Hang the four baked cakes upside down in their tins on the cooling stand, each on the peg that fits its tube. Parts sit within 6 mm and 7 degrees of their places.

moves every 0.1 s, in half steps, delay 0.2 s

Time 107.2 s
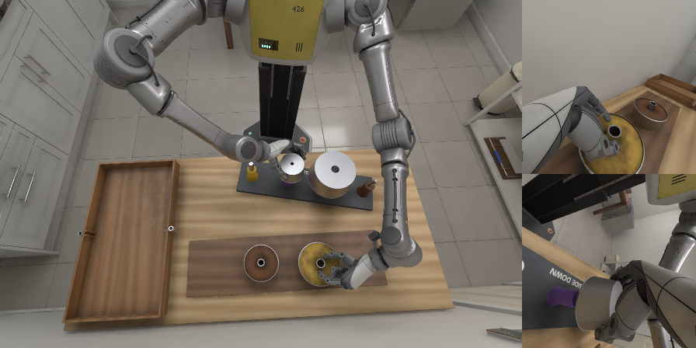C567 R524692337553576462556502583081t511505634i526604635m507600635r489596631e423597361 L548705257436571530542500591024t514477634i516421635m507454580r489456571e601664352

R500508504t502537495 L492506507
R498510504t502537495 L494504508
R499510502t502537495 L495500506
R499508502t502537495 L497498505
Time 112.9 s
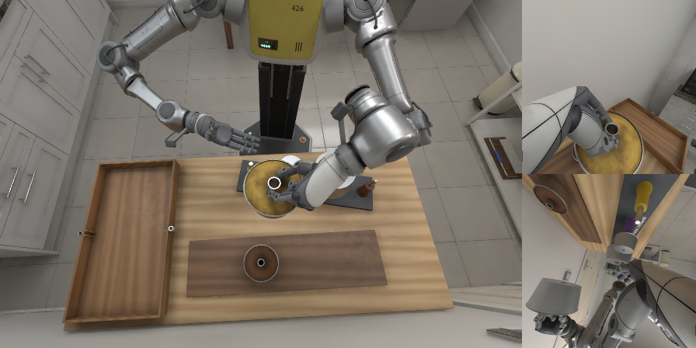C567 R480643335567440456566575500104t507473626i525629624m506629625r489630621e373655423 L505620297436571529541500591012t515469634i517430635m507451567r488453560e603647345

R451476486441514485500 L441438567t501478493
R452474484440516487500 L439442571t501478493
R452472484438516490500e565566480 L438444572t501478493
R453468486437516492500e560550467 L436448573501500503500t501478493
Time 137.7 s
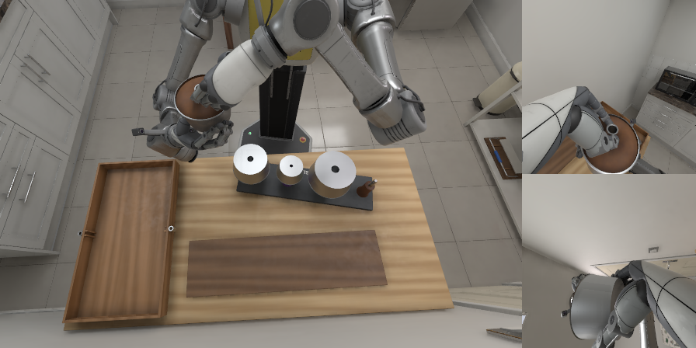C567 R468606333551423537560501420104t509488632i525614634m506608635r489606631e407689409 L470591333441572535550500586010t516468634i517434635m507451567r488454560e578617335

Rt500538503 Lt501481494
Rt500536503m500486500 Lt501481494
Rt499535502i498478504 Lt500481494
Rt499535502 Lt500481494
Rt499535502 Lt500481494
Rt499534502i498477504 Lt500481494
Rt499534502 Lt500481494
R504496502t499534502 Lt500481494
Rt498534502 Lt500481494
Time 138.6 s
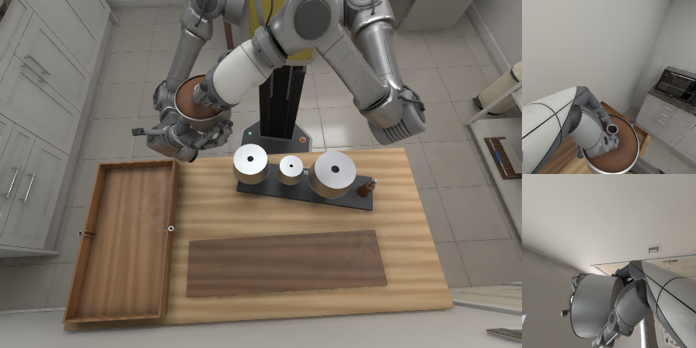C567 R468606333551423537560501420100t509494634i525611635m507608635r489606631e407689409 L470591333441572535550500586010t516468634i517434635m507451567r488454560e578617335

Rt498534502 Lt500481494
Rt498534502 Lt500481494
Rt498534502 Lt500482494i503517494
Rt498534502 Lt500491498i501508498
Rt498534502 L503498504t500501500i500500501
R505498504t498534502 L505494503i500499500
R505500504t497534502 L512490499t500501500
R511510501t497534502 L530480492t500501500i500500499
R519520498504500500500t497534502e506506501 L554466484t500501500i500499500
R536530495513500500500t497534502e507510508 L579464478499496502500t499505500i500494500m500500502r500501502
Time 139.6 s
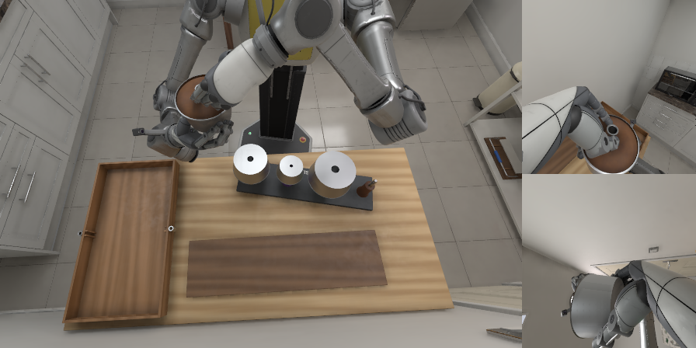C567 R469606334551423537560501420099t509494634i525611635m507608635r489606631e407689409 L470591333441572535551500586013t515470634i517432636m507451567r488454560e578617335

R556536494526500501500t497534502 L595468479499492502500i499493500r500501505
R575538492540500504500t497534502 L604478481499490502500i500494500m500502507r501502508
R588538492553500505500t496534502 L609488486502488501500m499500506r501502507
R595536492560500504500t496533502 L607494489502486501500i500499500m499500506r501501505
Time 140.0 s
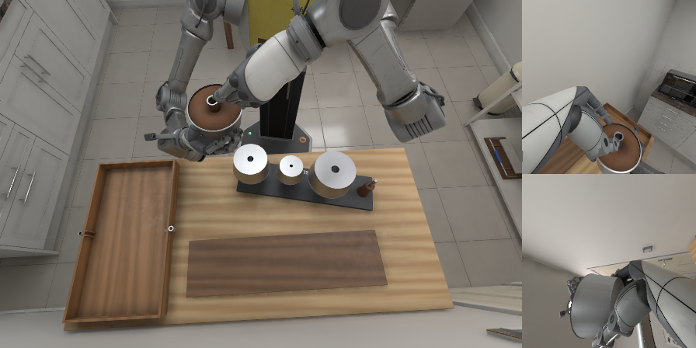C567 R475613332551419529560509420099t509494634i525611635m507608635r489606631e409692411 L485584328439572533548501588018t515473634i516427635m507451569r488455562e589614336

R597534493562500505500t496533502 L606500491501486503500m500500502r500501504
R597532496564498506500t496533502 L606504491499486502500m500500502
R597530496565498507500t496533502 L606508491500486500500m500500502
R597528498564498506500t496533502e481426420 L605512493502486501500e576528536
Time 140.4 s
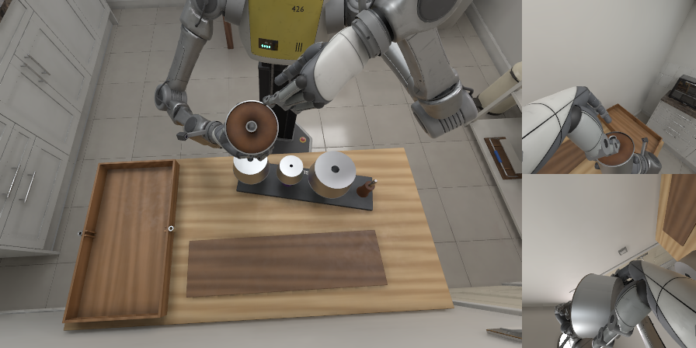C567 R495621328554416495559542432099t509494634i525611635m507608635r489606631e407691412 L508583325434571527539501592021t514475634i516424635m507452575r490456570e608617341

R598528499564498506500t496533502e500424407 L605514495502486501500m500500502e573532542
R600528499565496509500t495533502e518422398 L605516495502486501500m500500502e573532546
R598524499565496509500t495533502 L605518495502486501500m500500502
R598524500565496509500t495533502 L604518497502486501500m500500502
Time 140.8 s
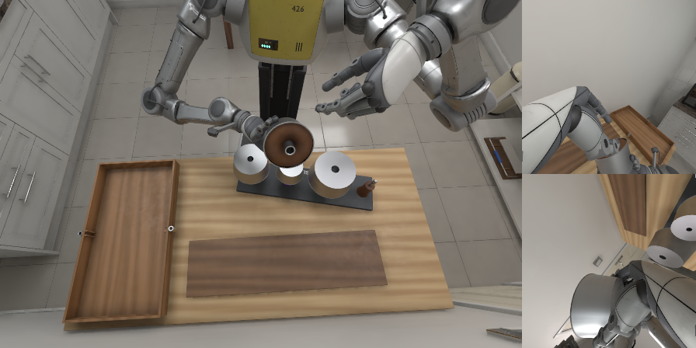C567 R516628326557430458558571460099t509494634i526611635m507608635r489606631e404678397 L530585323431569519528501596021t514475634i516424635m507452577r489457571e625623350

R597524502563494508500t495533502m501485500 L603520498500488500500
R597524502563494508500t495533502e571426412 L600520499499486502500e555536556
R595524501565496509500t495533502e580428421 L598522499501486503500m500500501e546538556
R592526502565496509500t495533502i498477504 L592522498502486501500e541534553
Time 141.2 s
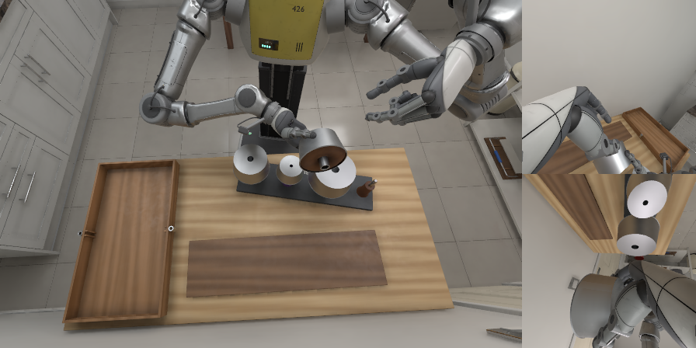C567 R537636324563459434554584499099t509494634i526611635m507608635r489606631e415662376 L553589322428568512518501598021t514475634i516424635m507453579r489457571e641629362

R592528502562496510500t495533502 L584518501502486501500e533528547
R591530504564496511500t495532502 L564514502502488501500
R589530503564496511500t495532502 L541510502500490500500
R588534502565496509500t495532502 L521506501
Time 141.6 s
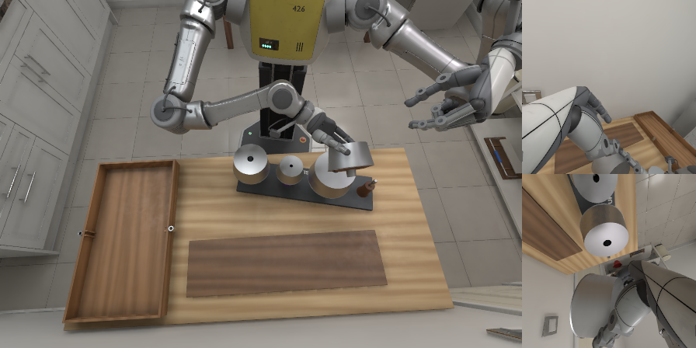C567 R559644324566498425547579540099t509494634i526611635m508608635r489606631e433648361 L574594321425567505507501600020t514475634i516424635m507453580r489457571e650637375

R586538501565496509500t495532502e600456477 L508502502500498500500
R583542502564496511500t495532502e608476488
R581548503564496511500t495532502e612490498
R573556504562498510500t495532502e615498506 L497496505
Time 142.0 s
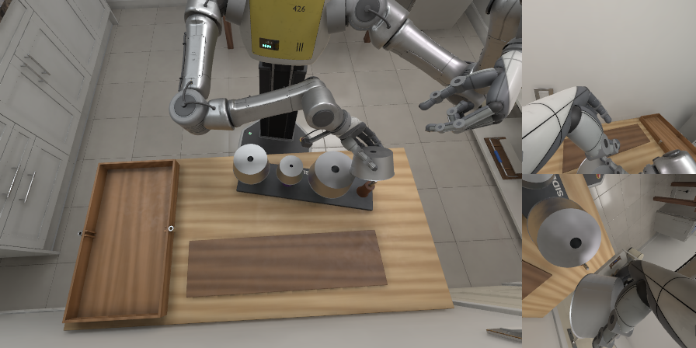C567 R578654325566538435540555573099t509494634i526611635m508608636r489606631e453636354 L580596321425566501502501600020t514475634i516424635m507453580r489457571e652639378

R560558504559498511500t495532502e613500514
R542556505551498509500t495532502e599494516
R527552504541500507500t495532502m499486500e579488516
R513540502525502503500t495532502e555490511
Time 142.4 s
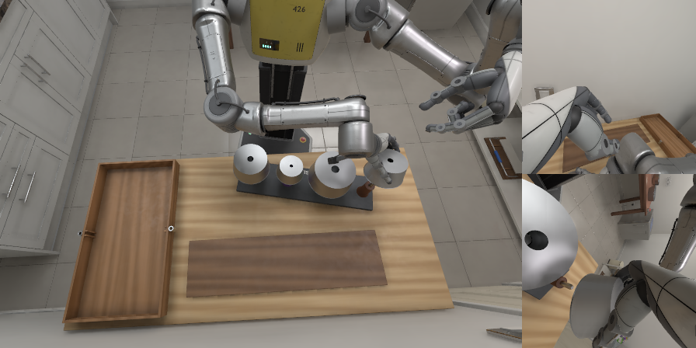C567 R594668326563568462535519592099t509494634i526611635m508607636r489606631e477635355 L581596321425566501502500600020t514475634i516424635m507453580r489457571e652639378

R503530504513500502500t495533502e533496509
R498518504504500502500t495533502e522494506
R496506503t495532502e513490502
R496500503t495532502e508494502 L498498504
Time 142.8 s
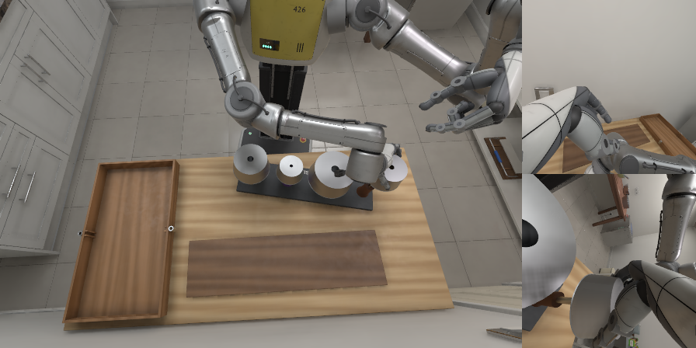C567 R599678327560577478534500594099t509493634i526610635m507607636r489606631e488633358 L580596321425566501502501600020t514475634i516424635m507453580r489457571e652639378

R496498503t495532502e508498502
Rt495532502
Rt495532502
Rt495532502
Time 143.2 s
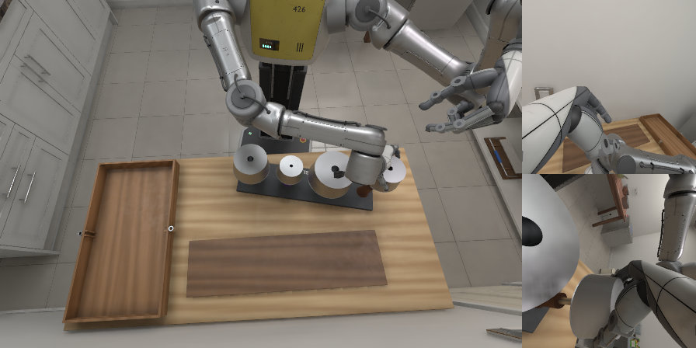C567 R599679327560577478534500594099t509493634i526610635m507607636r489606631e488632358 L580596321425566501502501600020t514475634i516424635m507453580r489457571e652639378

Rt495532502
Rt495532502
Rt495532502
Rt494532502
R493496505t494532502 L494498504
R491496505t494532502 L491498505
Rt494532502
Rt494532502
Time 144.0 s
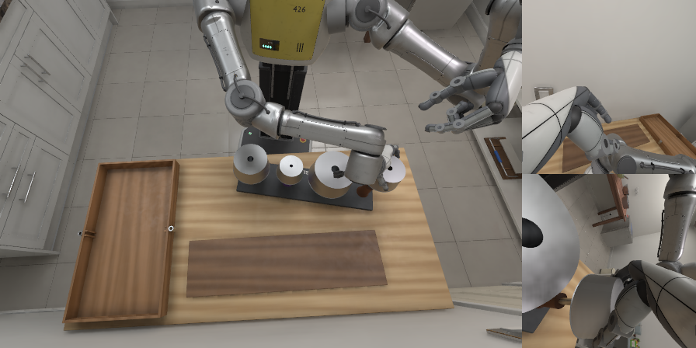C567 R598679327560577478534500594099t509493634i526610635m507607636r489606631e488632358 L580596321425566501502501600020t514475634i516424635m507453580r489457571e652639378

Rt494532502
Rt494532502
R496498503t494532502
R496502500501500498500t494532502e510496503
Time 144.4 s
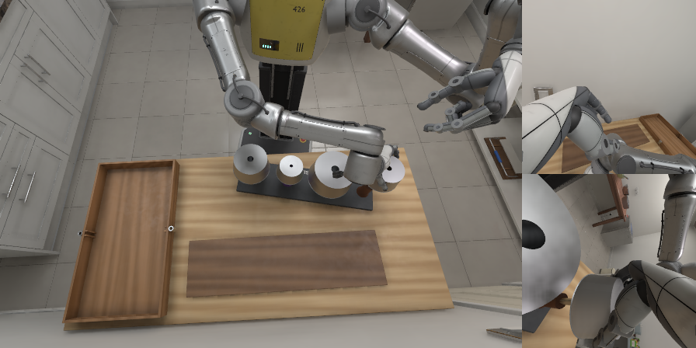C567 R598679327560577478534500594099t509493634i526610635m507607636r489606631e487632358 L580596321425566501502501600020t514475634i516424635m507453580r489457571e652639378

R494504499t494532502m500486501e508492502
R493504497501500498500t494532502e510494503
R495504497t494532502e512494503
R496506503t494532502m500486500e513494502
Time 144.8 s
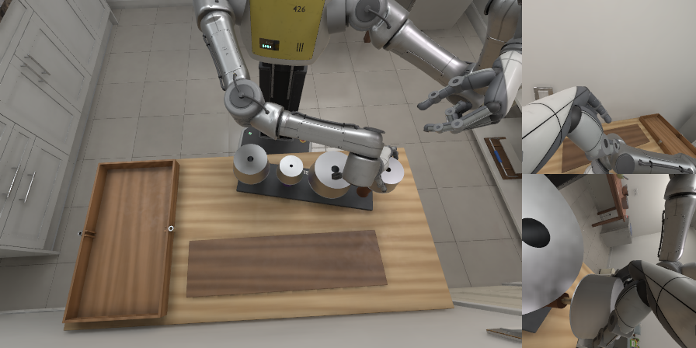C567 R598681326560577479534499594099t509493634i526610636m507607636r489606631e487631357 L580596321425566501502501600020t514475634i516424635m507453580r489457571e652639378

R498508504t494532502e512496503
R498508504t494532502e512494503 L498496504
R497508505t494532502e514496502
R496506505t494532502e510494503
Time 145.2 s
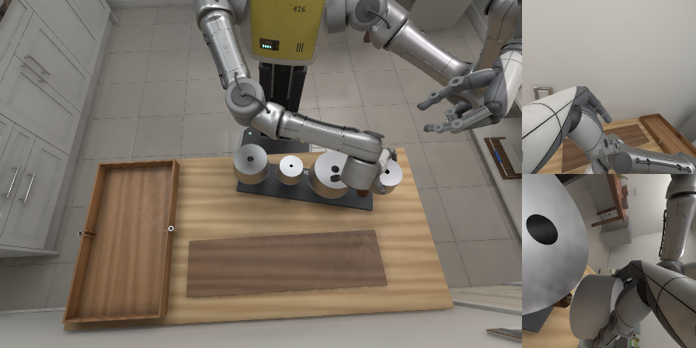C567 R598683326561577479534499594099t509493634i526610636m507607636r489606631e488630357 L580596321425566501502501600020t514475634i516424635m507453580r489457571e652639378

R496506503t494532502e513498504
R496508503t494532502e513498504
R496508505t494532502e514500502
R496508505t494532502e514504502
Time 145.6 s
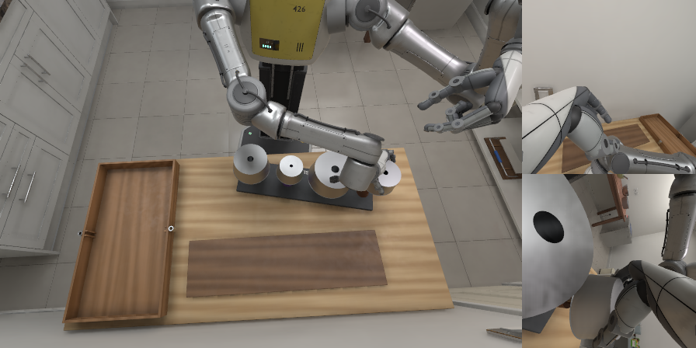C567 R598685326561577479534499594099t509493634i526610636m507607636r489606631e489629357 L580596321425566501502501600020t514475634i516424635m507453580r489457571e652639378

R496508503t494532502
R496508503t494532502
R496508503t494532502
R496508503t494532502
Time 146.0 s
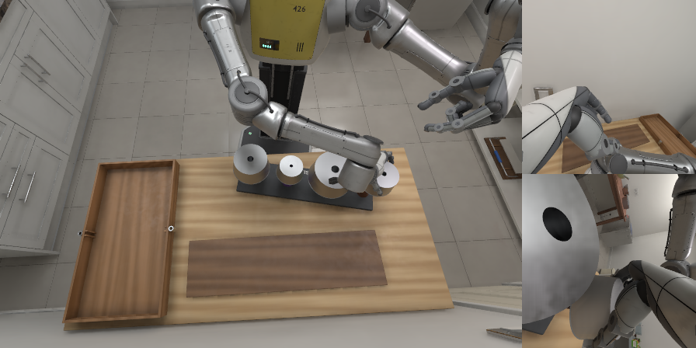C567 R597688326561577479534499594099t509493634i526610636m507607636r489606631e489629358 L580596321425566501502501600020t514475634i516424635m507453580r489457571e652639378

R498508504t494532502
R497508505500500500500t494532502
R496508505t494532502
R496508505t494532502
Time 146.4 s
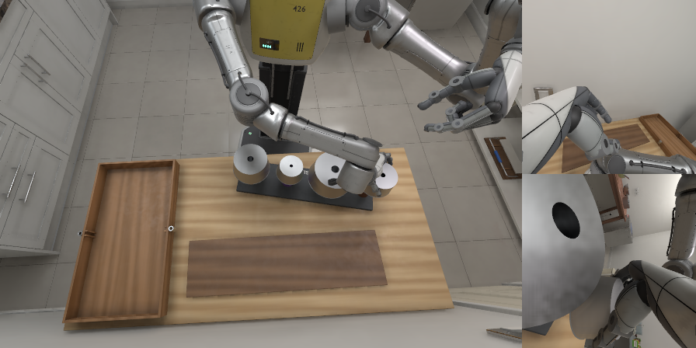C567 R598690326561577479534499594099t509493634i526610636m507607636r489606631e490631358 L580596321425566501502501600020t514475634i516424635m507453580r489457571e652639378

R498508504t494532502
R498508504t494532502
R496506503t494532502
R496506505t494532502
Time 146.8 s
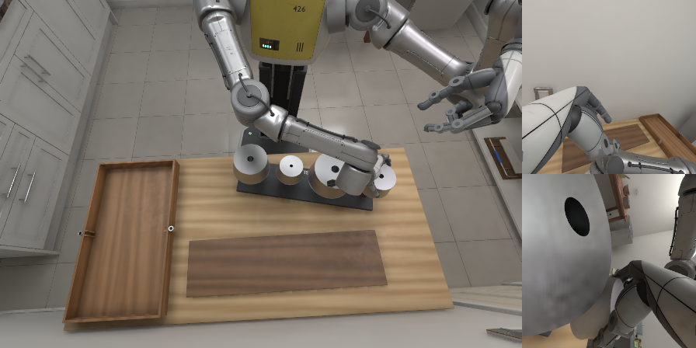C567 R598693326561577479534498594099t509493634i526610636m507607636r489606631e490633359 L580596321425566501502501600020t514475634i516424635m507453580r489457571e652639378

R496508505t494532502
R496508503t494532502
R496508503t494532502
R498512504t494532502
